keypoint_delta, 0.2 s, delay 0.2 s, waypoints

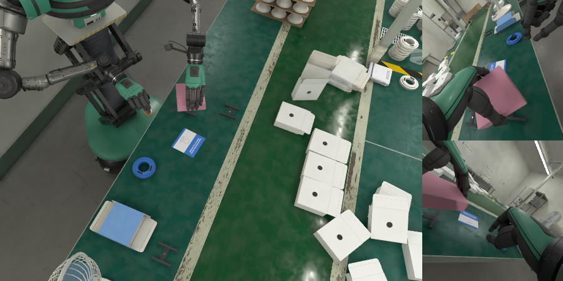R -192 923 675, 37 86 -34, 64 -50 -58, 0, tips 15 36 124, 16 57 125, 6 44 74, -10 40 66, -21 39 59. L -29 936 756, -4 100 -6, -3 6 100, 96, tips 15 16 120, 21 -113 121, 4 -109 123, -13 -107 121, -28 -104 102. Base. Camera 1039, 5 86 50, 100 -6 0

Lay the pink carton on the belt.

R499501498502499500502499500t501501500i500499500m500500500r500500500l500500500 L500501498499499501499500501t498495501i500507503m500501500r501505502l500500500 B551446499
